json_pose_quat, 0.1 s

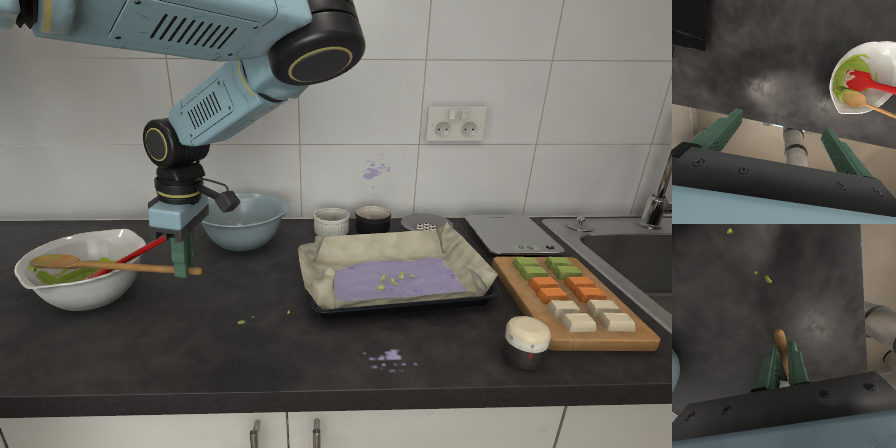R 396 -270 108, 1 8 -100, -99 14 0, 11. L 399 170 312, 0 0 -100, 0 -100 0, 110. Camera -242 -494 463, 91 -3 -40, -3 -100 1
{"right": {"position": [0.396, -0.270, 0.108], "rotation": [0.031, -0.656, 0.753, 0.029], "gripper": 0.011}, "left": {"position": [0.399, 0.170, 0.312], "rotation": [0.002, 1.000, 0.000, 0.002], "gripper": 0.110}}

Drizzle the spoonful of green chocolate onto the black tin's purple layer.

{"right": {"position": [0.398, -0.277, 0.102], "rotation": [0.087, -0.650, 0.752, 0.074], "gripper": 0.000}, "left": {"position": [0.400, 0.171, 0.311]}}
